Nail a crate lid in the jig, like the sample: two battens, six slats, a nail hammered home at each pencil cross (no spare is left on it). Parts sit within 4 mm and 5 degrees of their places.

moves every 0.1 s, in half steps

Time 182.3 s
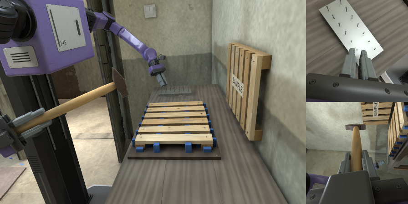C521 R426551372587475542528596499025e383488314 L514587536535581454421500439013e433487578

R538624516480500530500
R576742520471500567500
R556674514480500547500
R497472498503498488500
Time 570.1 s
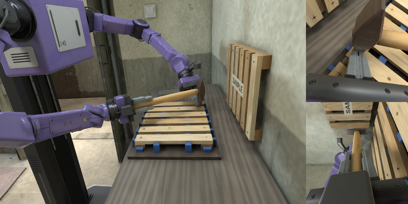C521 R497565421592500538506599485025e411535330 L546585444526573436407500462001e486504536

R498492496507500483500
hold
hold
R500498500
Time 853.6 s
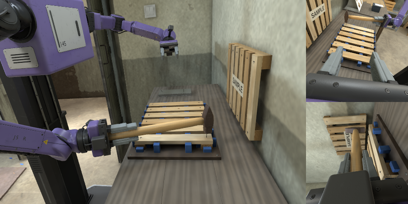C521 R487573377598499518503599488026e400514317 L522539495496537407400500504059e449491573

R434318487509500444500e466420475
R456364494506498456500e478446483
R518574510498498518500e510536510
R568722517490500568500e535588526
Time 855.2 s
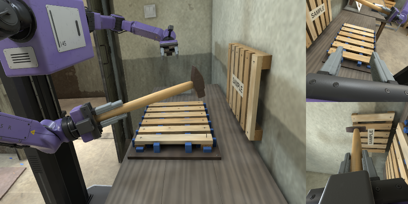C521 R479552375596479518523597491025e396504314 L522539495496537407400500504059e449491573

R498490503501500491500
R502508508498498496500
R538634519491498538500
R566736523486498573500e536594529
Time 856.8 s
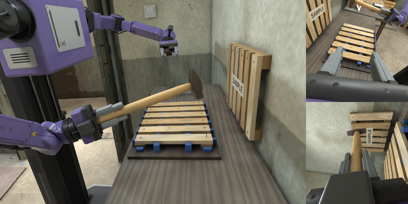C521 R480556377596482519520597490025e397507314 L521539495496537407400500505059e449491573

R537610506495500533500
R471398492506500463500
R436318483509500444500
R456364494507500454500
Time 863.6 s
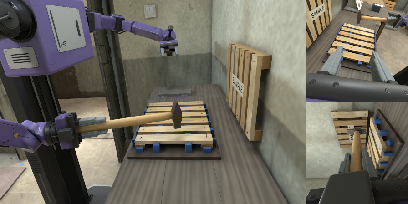C521 R464565380599499516503599485025e393506314 L522539495496537407400500505059e449491573

R592408464512496457500
R595404463513498456500
R571426471509498465500
R548480487506500485500
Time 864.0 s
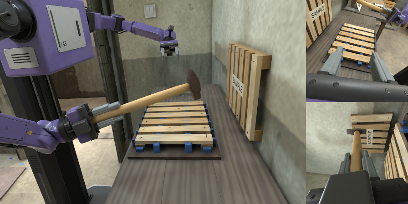C521 R478552375596479517523597491025e396504314 L522539495496537407400500504059e449491573

R560632505494500537500e522564517
R575740517488500574500e536602532
R533614508495500533500
R468402493508500464500
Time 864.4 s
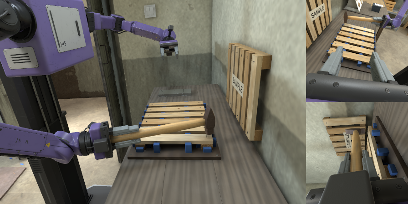C521 R486573376598499517504599488025e400515317 L522539495496537407400500504059e449491573

R436322488511500445500
R457368495506498456500
R517578511496500519500
R564724520489500570500e533590530
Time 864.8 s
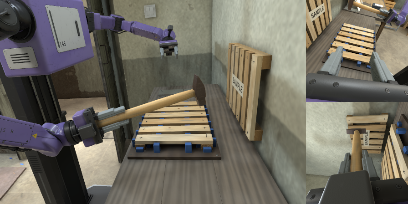C521 R482562375598488517513599490025e397507314 L521539495496537407400500504059e449491573

R538616509495500535500e511548515
R476412493505498467500
R439332487508498450500
R451350493507498451500
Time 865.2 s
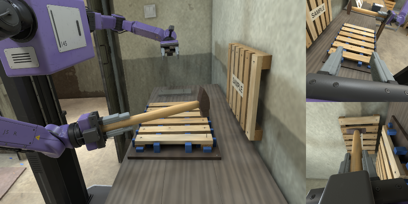C521 R481558374597485517517598490025e397508315 L522539495496537407400500505059e449491573

R473428501
R494476501502500489500
hold
hold
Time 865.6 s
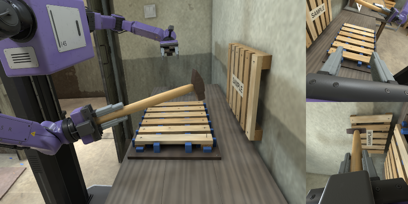C521 R480553374596480517522597491025e396505314 L522539495496537407400500504059e449491573

R497494501500500493500
R497494501501500491500
hold
hold
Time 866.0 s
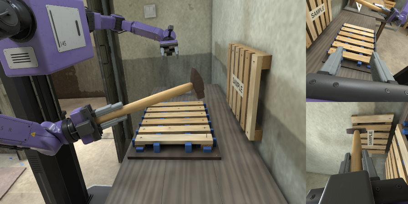C521 R479553374596478517523597492025e396505314 L522539495496537407400500504059e449491573

hold
R496490502501500491500
R501510506499498497500
R540636515491500538500
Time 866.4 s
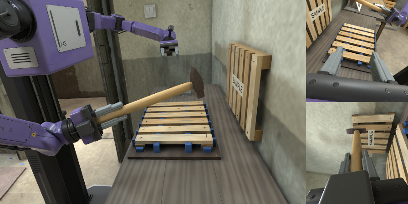C521 R479554375596478518523597491025e396506314 L522539495496537407400500504059e449491573

R570738521486500573500e535594531
R532612510495500533500e514544512
R470400494508498464500e483462486
R436320488509498444500e466422472
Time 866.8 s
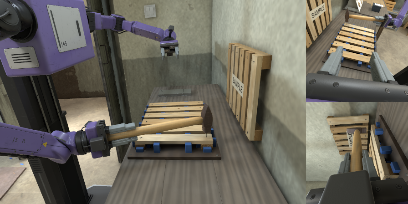C521 R484566375598493518509599489025e399513316 L522539495496537407400500504059e449491573

R458366493506498456500
R518576510498500518500
R565722518490500568500
R536608508496500531500
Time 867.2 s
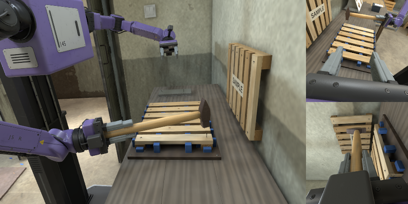C521 R485574376598501518502599487026e398512316 L522539495496537407400500504059e449491573

R473398494506500463500
R436318488509500444500
R456364494506500456500
R518576510496500519500e507538512
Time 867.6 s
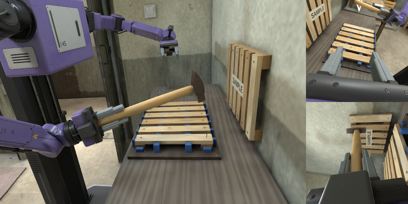C521 R479555375596479518523597491025e397507314 L521539495496537407400500505059e449491573

R567722519489500570500e529586529
R537610506495500533500e508542513
R471398492507498461500e483462486
R436318488509498444500e468422473
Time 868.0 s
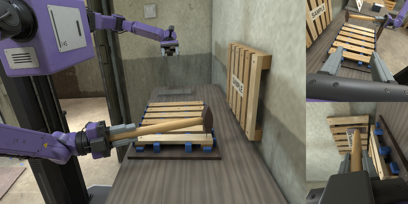C521 R484566375598492518510599489025e399514317 L523539495496537407400500505059e449491573

R457364495508498457500
R519576511498500518500
R567722519490500568500
R536608508496500531500
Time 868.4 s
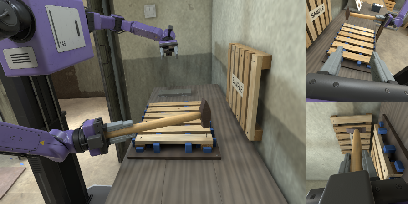C521 R486574376598501518502599487026e398512316 L522539495496537407400500504059e449491573

R471398492506500463500
R436316488509500444500
R450338492
hold
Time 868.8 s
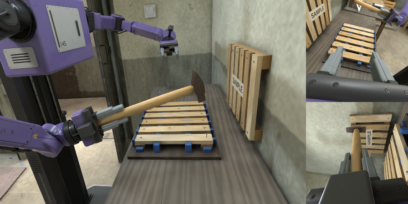C521 R479554375596477518525597491025e397507314 L521539495496537407400500505059e449491573

R493474500
R501490498
hold
hold
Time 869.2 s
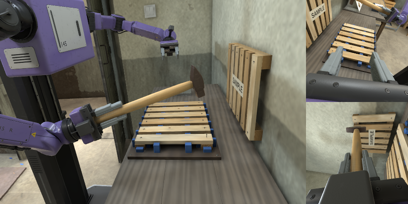C521 R479552375596477518525596492025e397505314 L522539495496537407400500505059e449491573

R497494501500500493500
hold
hold
R501498503499498494500
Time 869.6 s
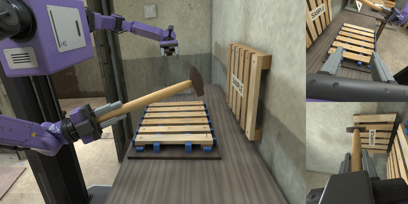C521 R479552375595476518526596491025e397506314 L522539495496537407400500504059e449491573

R507524507496498502500
R542650517491498542500e515562517
R570746521485500575500e531598533
R533616508495500533500e508546513
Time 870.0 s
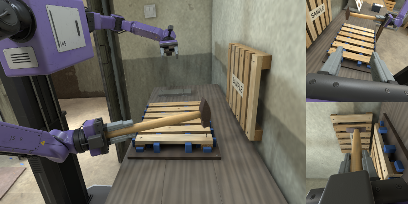C521 R485574377598501519502599486025e399512316 L522539495496537407400500504059e449491573

R470402494506500466500e483462486
R437320486511500445500e470422473
R458366493509500455500e481448482
R519576511498500518500e508538510
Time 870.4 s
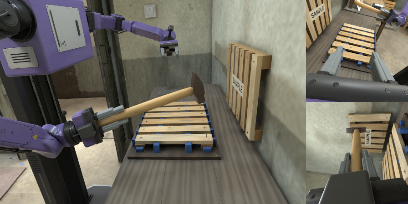C521 R479556376596479519523597490025e396507315 L522539495496537407400500505059e449491573

R565722518488500567500e534586528
R536610508495500533500e511544512
R471398492506500463500
R436318488511500445500
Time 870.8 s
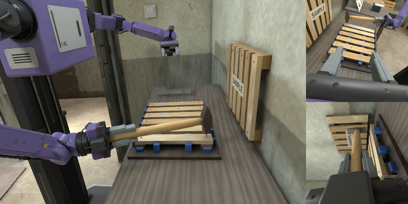C521 R483567376598493518510599488026e398514317 L523539495496537407400500505059e449491573

R456364494507498454500
R520576509498500518500
R568722517490500568500e534584528
R537608506495500533500e512538511
